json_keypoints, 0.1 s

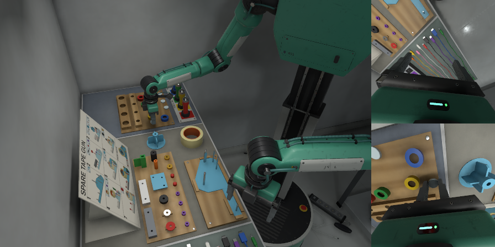R 331 -605 38, -1 0 -100, 65 76 -1, 26. L 652 31 253, 0 0 -100, 0 100 0, 110. Base. Camera 1105 118 929, -62 -42 -66, -57 82 1
{"right": {"points": [331.4, -604.7, 157.6, 315.7, -622.6, 37.8, 345.5, -587.9, 37.4]}, "left": {"points": [652.2, 30.8, 373.1, 651.8, 96.1, 253.3, 652.0, -33.9, 253.0]}, "base": [0.0, 0.0, 0.000]}

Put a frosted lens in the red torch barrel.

{"right": {"points": [309.9, -593.6, 197.3, 296.3, -608.7, 77.4, 321.7, -579.0, 77.2]}, "left": {"points": [651.6, 31.0, 373.4, 651.3, 96.4, 253.7, 651.5, -33.6, 253.2]}}
